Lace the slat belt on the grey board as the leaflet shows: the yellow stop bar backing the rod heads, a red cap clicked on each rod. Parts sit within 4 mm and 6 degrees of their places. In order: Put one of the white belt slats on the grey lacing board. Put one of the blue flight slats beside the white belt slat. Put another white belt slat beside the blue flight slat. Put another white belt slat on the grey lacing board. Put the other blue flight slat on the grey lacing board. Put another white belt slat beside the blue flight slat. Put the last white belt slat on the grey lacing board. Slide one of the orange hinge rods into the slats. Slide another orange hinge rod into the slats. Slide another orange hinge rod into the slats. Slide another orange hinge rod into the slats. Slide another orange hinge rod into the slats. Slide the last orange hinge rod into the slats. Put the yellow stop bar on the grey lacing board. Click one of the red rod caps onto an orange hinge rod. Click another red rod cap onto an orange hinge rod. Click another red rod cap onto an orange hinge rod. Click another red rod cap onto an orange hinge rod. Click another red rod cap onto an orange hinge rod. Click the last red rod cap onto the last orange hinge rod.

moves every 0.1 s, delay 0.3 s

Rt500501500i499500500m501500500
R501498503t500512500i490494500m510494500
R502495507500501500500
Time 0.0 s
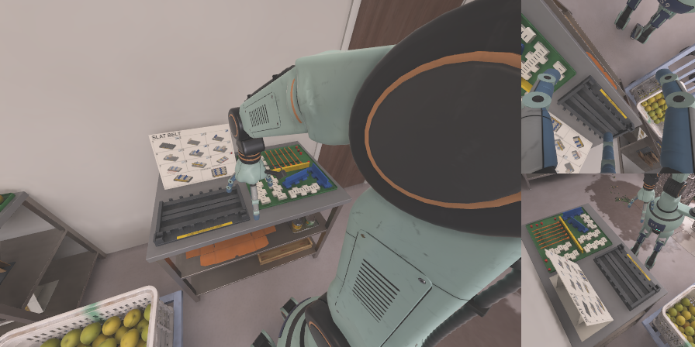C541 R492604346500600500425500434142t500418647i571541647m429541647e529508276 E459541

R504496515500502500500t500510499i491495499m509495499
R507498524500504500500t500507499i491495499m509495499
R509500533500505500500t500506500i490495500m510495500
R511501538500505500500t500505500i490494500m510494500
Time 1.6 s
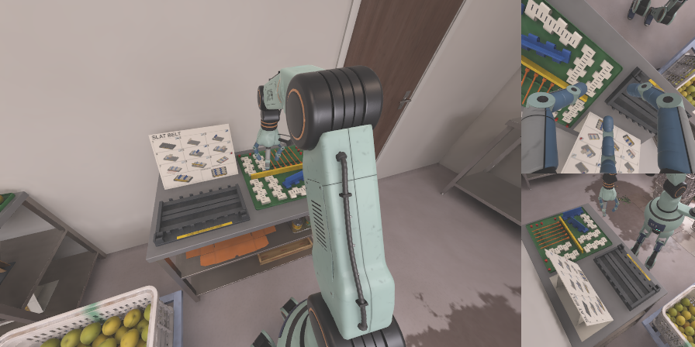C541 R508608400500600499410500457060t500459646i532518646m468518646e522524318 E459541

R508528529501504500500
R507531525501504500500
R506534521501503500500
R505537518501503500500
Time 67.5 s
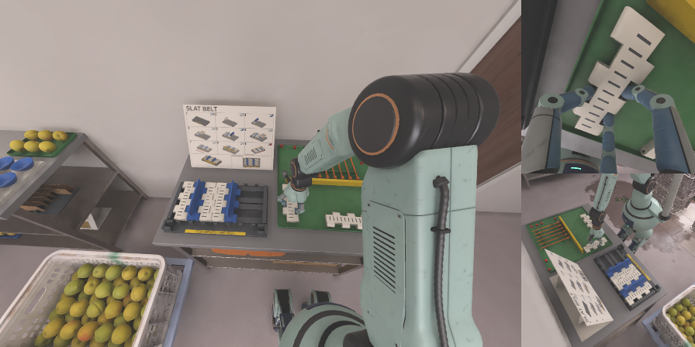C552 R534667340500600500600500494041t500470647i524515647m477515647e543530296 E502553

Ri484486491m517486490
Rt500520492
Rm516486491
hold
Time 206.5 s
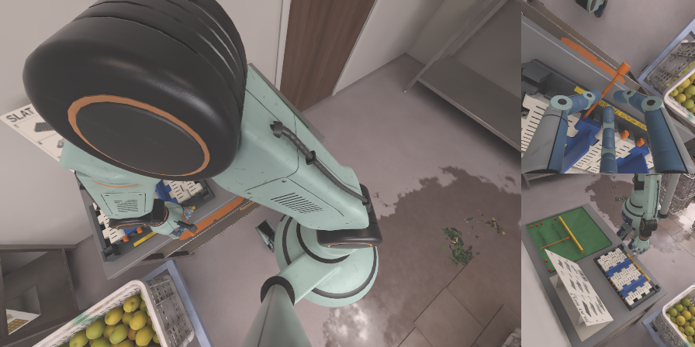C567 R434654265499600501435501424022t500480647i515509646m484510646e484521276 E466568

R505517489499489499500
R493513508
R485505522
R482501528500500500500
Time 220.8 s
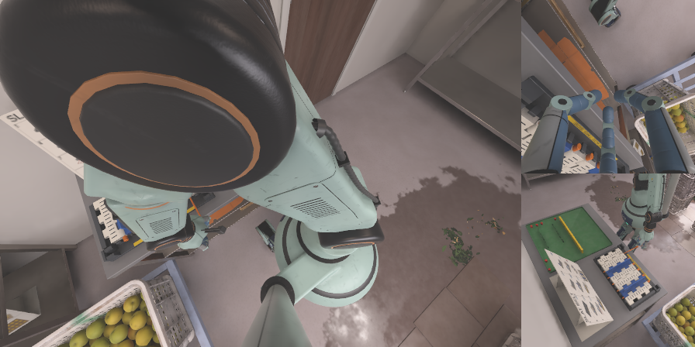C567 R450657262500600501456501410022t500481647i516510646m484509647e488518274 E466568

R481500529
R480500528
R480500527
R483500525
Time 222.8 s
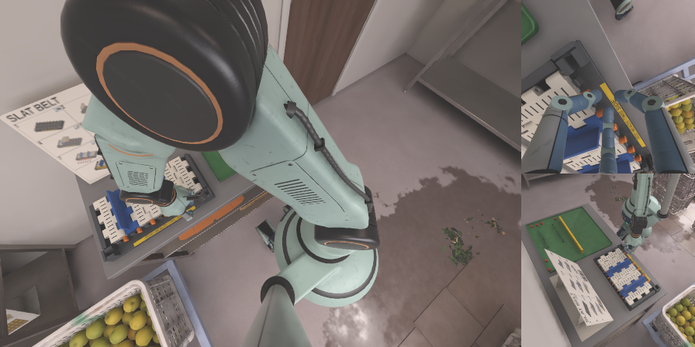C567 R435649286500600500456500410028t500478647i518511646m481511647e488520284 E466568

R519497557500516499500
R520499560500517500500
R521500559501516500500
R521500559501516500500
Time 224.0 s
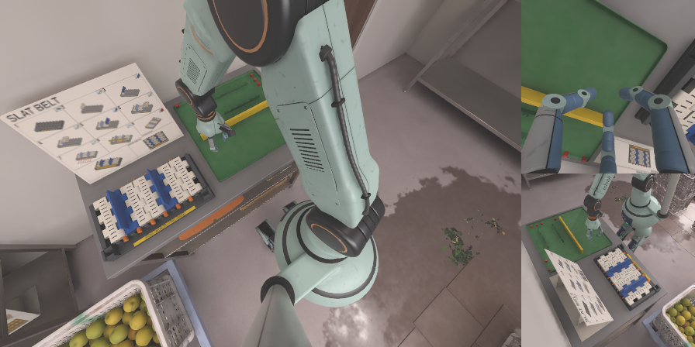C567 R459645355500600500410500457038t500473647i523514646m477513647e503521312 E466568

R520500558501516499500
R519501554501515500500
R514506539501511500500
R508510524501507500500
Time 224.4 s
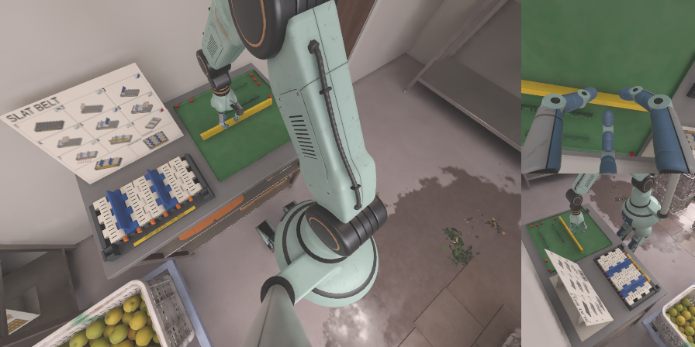C567 R468645380500600500402500481038t500473647i523514646m477513647e505529324 E466568

R503507511501503500500
R501503504
R501501501500501500500
hold
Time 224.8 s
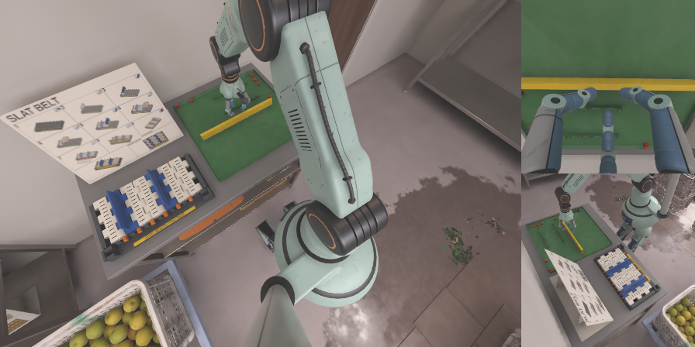C567 R473648393500600500400500492038t500473647i523514646m477513647e506535331 E466568

hold
hold
R500502499500511500500
R500504499500523500500
R500505499500533500500
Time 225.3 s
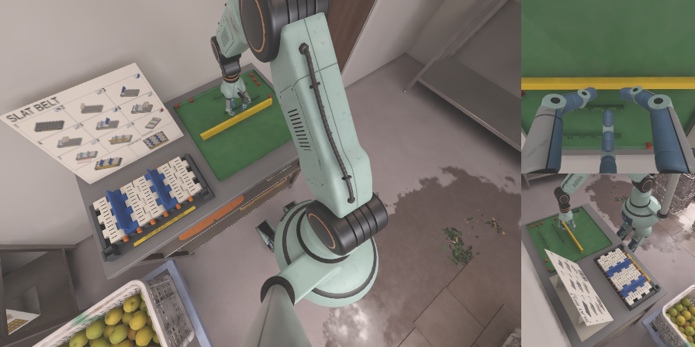C567 R473648393500600500400500493038t500473647i523514646m477513647e506535331 E466568

R499506499500541500500
R499507499500545500500
R500507499500544500500
R500508499500536500500
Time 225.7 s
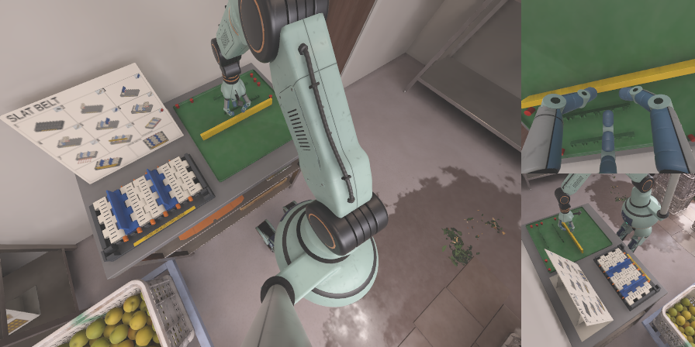C567 R473650392500600500408500539038t500473647i523514646m477513647e506536332 E466568

R500510500500525500500
R500514500500513500500
R500515500
R500509500
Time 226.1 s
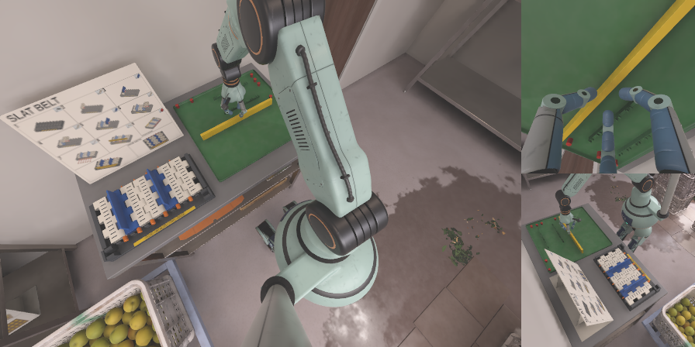C567 R473653392500600500438500579038t500473647i523514646m477513647e505538333 E466568

R500503500
hold
hold
Rt500506500i496497500m505497500
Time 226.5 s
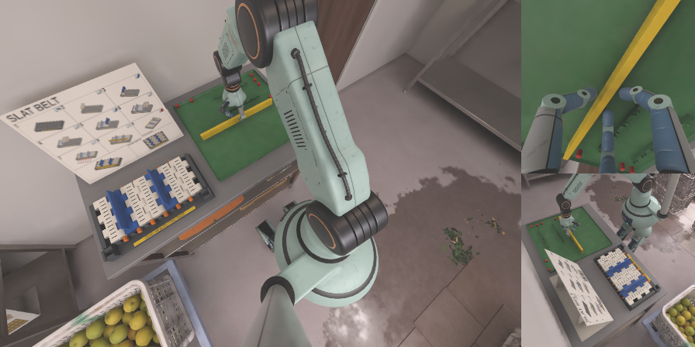C567 R473658392500600500444500583038t500473647i523514646m477513647e504540334 E466568

Rt500512500i490494500m510494500
Rt500512500m510494500
Rt500503499i496498499m505497498
Rt500512494i485491491m516490490
Rt500522486i474484480m527484479
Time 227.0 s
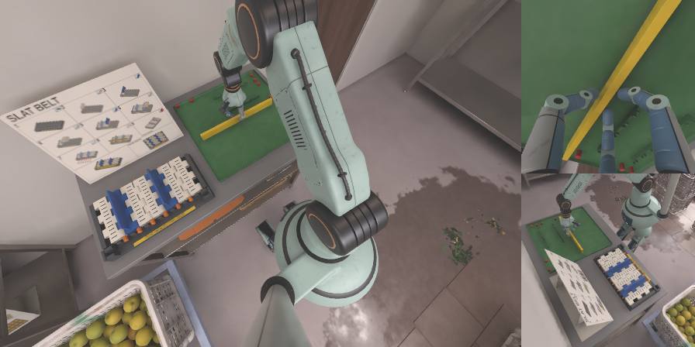C567 R473658392500600500444500583020t500483647i516509647m484509647e504540334 E466568

Rt500530480i468481472m532481472
Rt500531478i476482478m524481478
Rt500530480i474481475m527481474
hold
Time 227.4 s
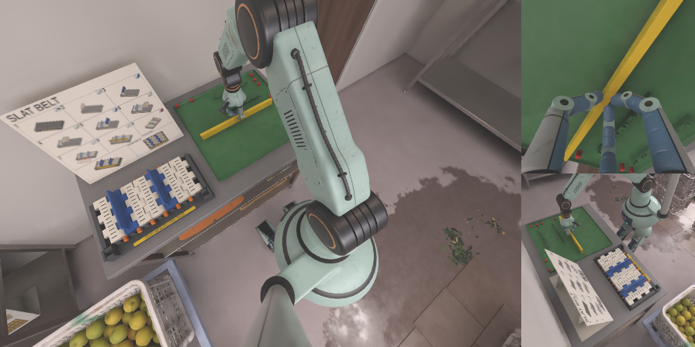C567 R473658392500600500444500583006t500485645i506507641m495507642e504540334 E466568

Ri473481474m527480473
R500497500
R500487499
R500476496
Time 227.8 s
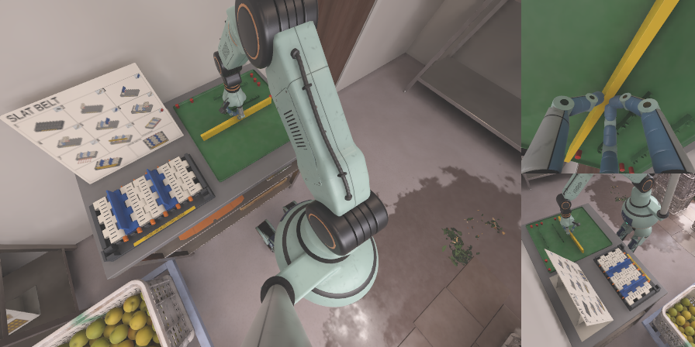C567 R473658392500600500444500583006t500485645i506507642m495507642e504540334 E466568

R497468483
R494466468
R491477453
R489492443
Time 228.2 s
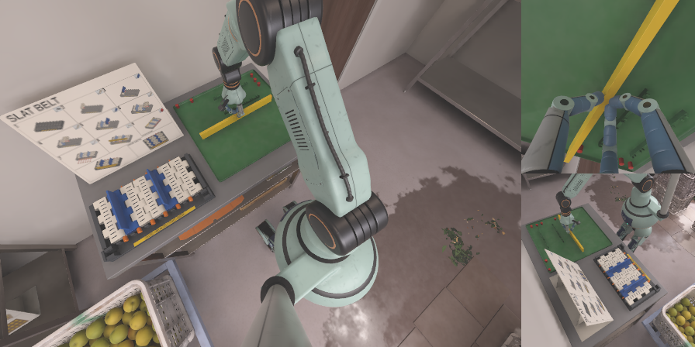C567 R473651391500600500444500583005t500485645i506507642m495507642e506534329 E466568

R488499439
R489499439499501500500
R489499440
R489500439
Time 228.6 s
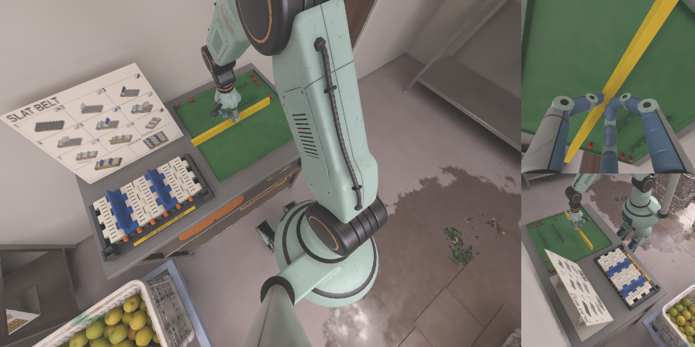C567 R468644366500600501444499583005t500485645i506507642m495507642e506522316 E466568

R489500440
R489500439
R488499439
R487499440
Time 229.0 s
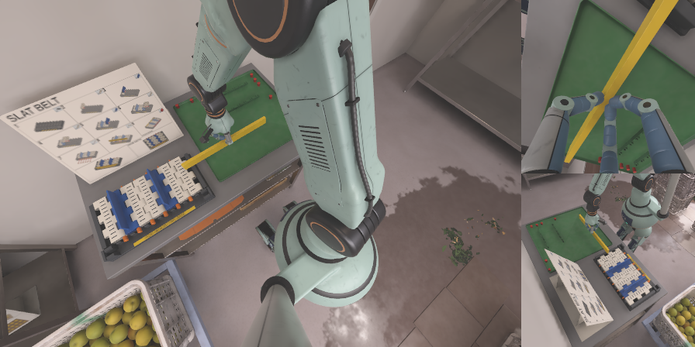C567 R463644340500600501445499583005t500485645i506507642m495507642e506515304 E466568

R484500440
R481500441
R476500444
R471500447
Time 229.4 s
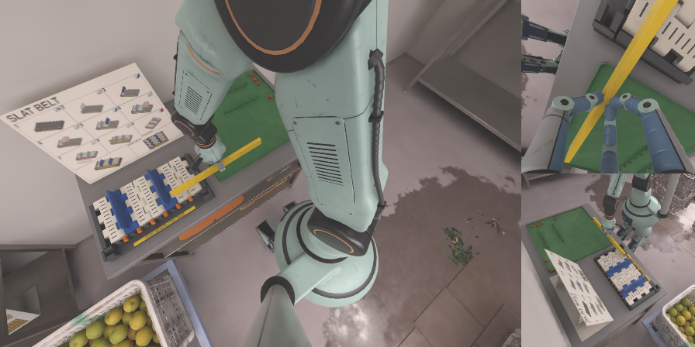C567 R457644314500600501444499583005t500485645i506507642m495507642e505512294 E466568

R463500451
R457500456
R450500465
R444500473
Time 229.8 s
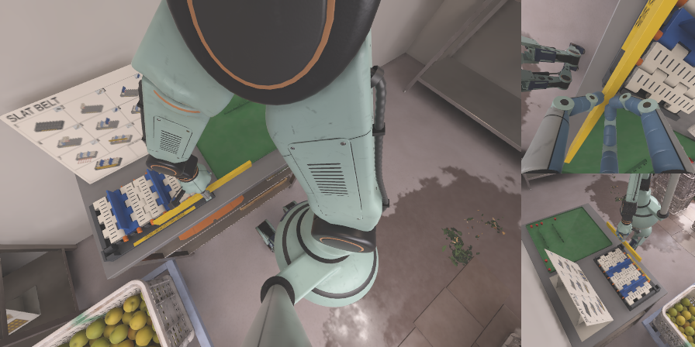C567 R445644291500600501444499583005t500485645i506507642m495507642e498513286 E466568

R443500479
R447501483499500500500
R459503487
R475505492
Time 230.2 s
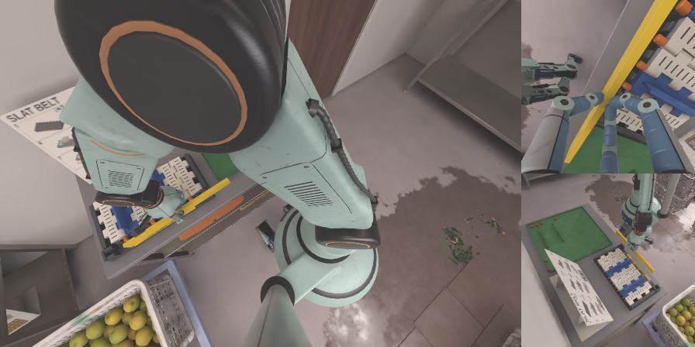C567 R425644279501600501445500583005t500485645i506507642m495507642e484521280 E466568

R487503496
R494501499
hold
hold
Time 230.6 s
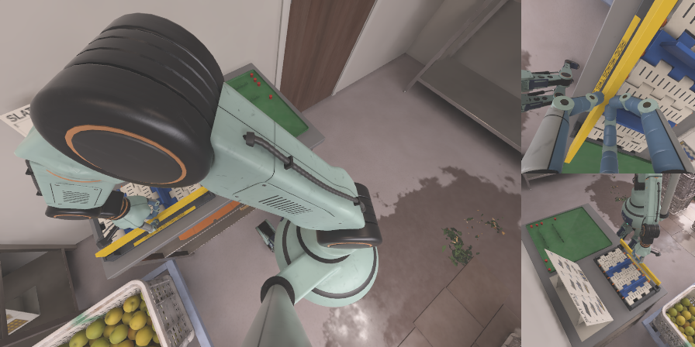C567 R410645274501600500445501583005t500485645i506507642m495507642e476529278 E466568

hold
R501503500500501501500
R501507500500501502500
R501508501
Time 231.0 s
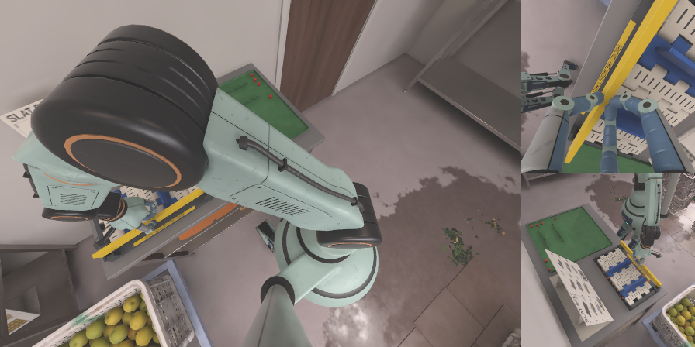C567 R409646274500600500445500583005t500485645i506507642m495507642e476529278 E466568

R500507501
R500507500
R500506500
R500503500
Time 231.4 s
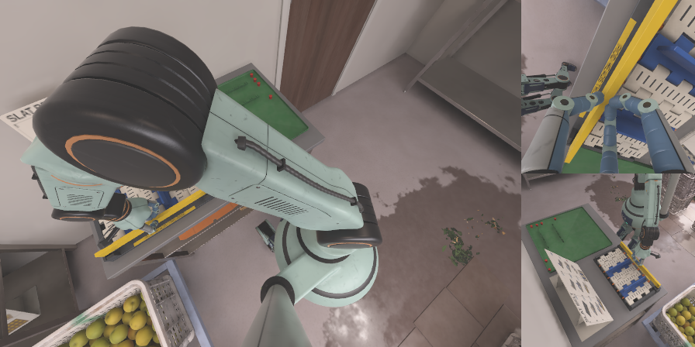C567 R409649274499600500445499584005t500485645i506507642m495507642e475530278 E466568

hold
hold
R500506500
R500512500
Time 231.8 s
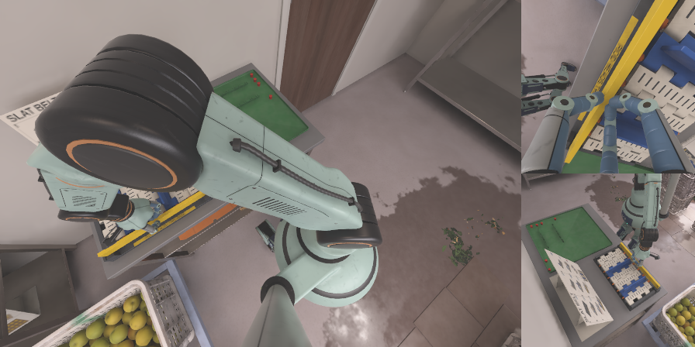C567 R409651274499600500445499584005t500485645i506507642m495507642e474531278 E466568

R500515500
R500513500
R500508500
hold
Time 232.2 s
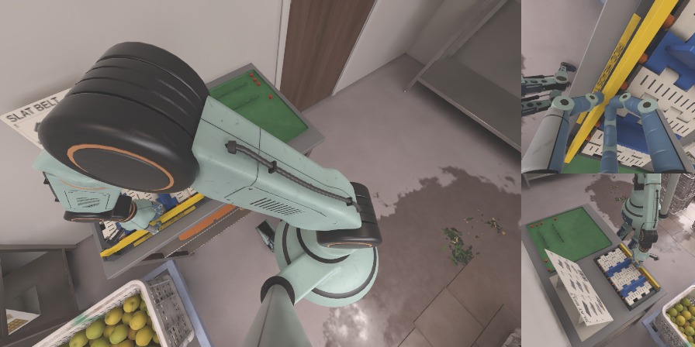C567 R409655274499600500445500584005t500485645i506507642m495507642e472533278 E466568

hold
Rt500516492i485489489m515489489
R500500500t500499500i499500500m501500500
Rt500498500i502501500m498501500
R500499500t500496500i503502500m497502500
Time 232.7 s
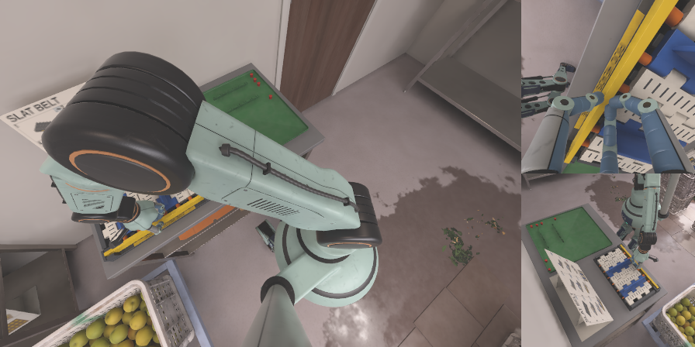C567 R409657274499600500445499584006t500485645i506507642m495507642e471534278 E466568

R500494500i503501500m497501500
R500488500i502501500m498501500
R501484500i503501501m496502501
R500483500t500499500i506502502m493502502
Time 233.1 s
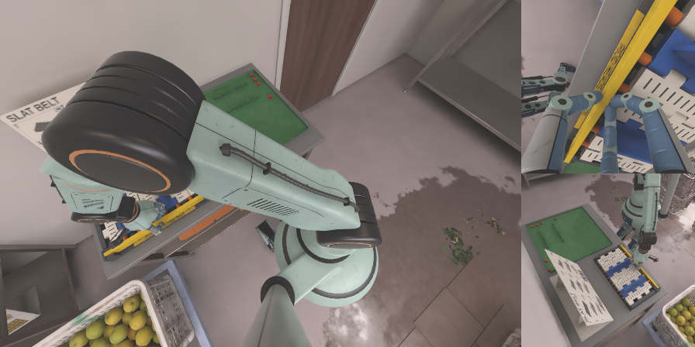C567 R409656274499600500445499584012t500481645i508509642m493509642e472533278 E466568

R500490500t500498501i507502503m492502503
Rt500498501i507502503m492501503
Rt500498501i505501502
hold
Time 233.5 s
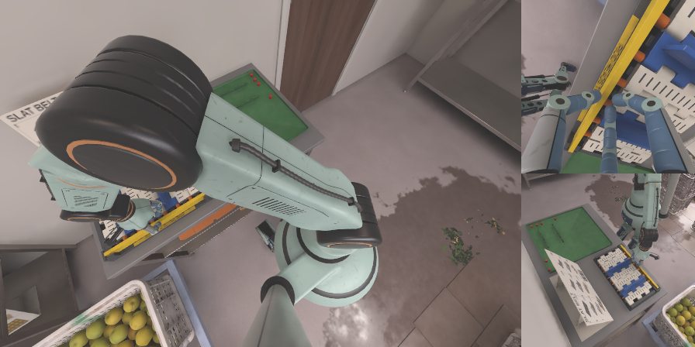C567 R409650274499600500445499584021t500479646i514510644m486511644e475530278 E466568

R500498500i502500501m498500501
R500492500
R500484500
R500476500
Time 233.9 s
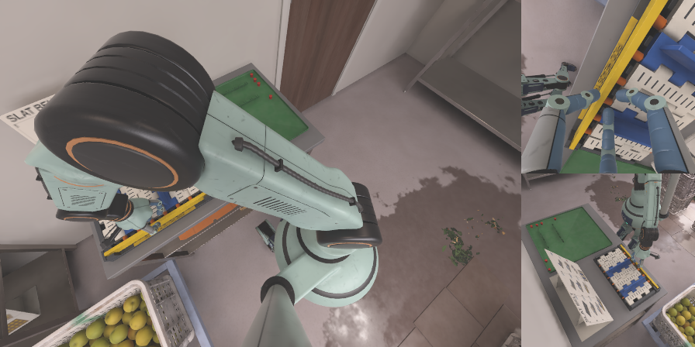C567 R409650274499600500445499584028t500478646i519511646m481511646e475530278 E466568

R500471500
R500475500
R500480500
R500490500
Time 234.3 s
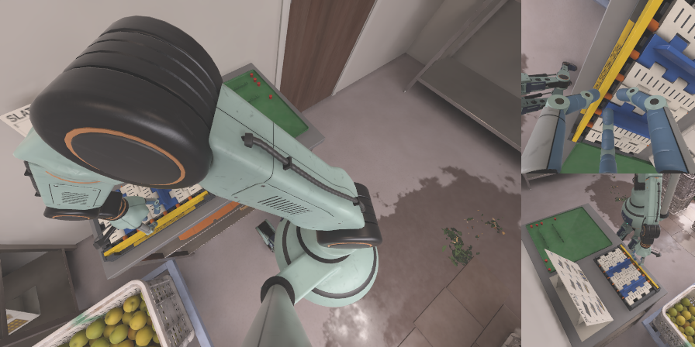C567 R409641274499600500445499584029t500478646i520511647m480511647e479526278 E466568

hold
hold
hold
hold
